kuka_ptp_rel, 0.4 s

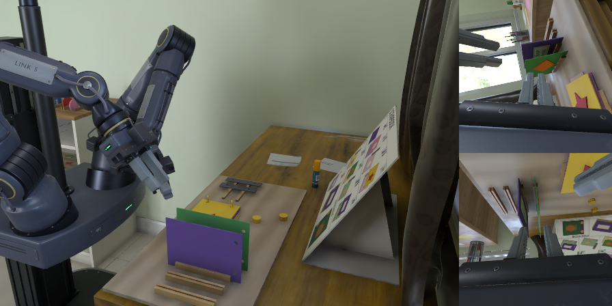R joints -10 -4 8 121 -48 36 43, 448 -197 177, 64 0 -76, 1 100 0, 26. L joints -18 41 24 133 6 -58 43, 420 -118 112, 71 -67 -19, 2 29 -96, 6. Torso joints 337. Base. Camera 838 -817 510, -33 88 -35, 93 36 1

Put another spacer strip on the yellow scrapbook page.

R: PTP_REL {A1 -0.06, A2 0.17, A3 0.67, A4 2.36, A5 -2.93, A6 -1.14, A7 4.05}
L: PTP_REL {A1 4.26, A2 -12.61, A3 -3.99, A4 -1.56, A5 -2.14, A6 25.18, A7 -6.46}
L: GRIP(7.8)
